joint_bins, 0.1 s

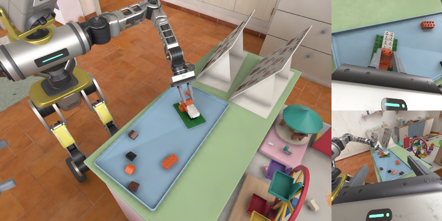R joints 44 48 -5 89 -53 89 -51, 456 -239 343, 11 98 -17, 99 -10 3, 110. L joints 79 98 -100 117 -103 27 7, 429 405 88, 67 -20 -72, -28 -96 0, 30. Torso joints 321. Base. Camera 856 -93 774, -49 42 -76, 65 76 0

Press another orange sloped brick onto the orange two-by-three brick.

128 128 128 128 128 128 128 255 127 126 127 127 125 126 131 48 128 128 128 128
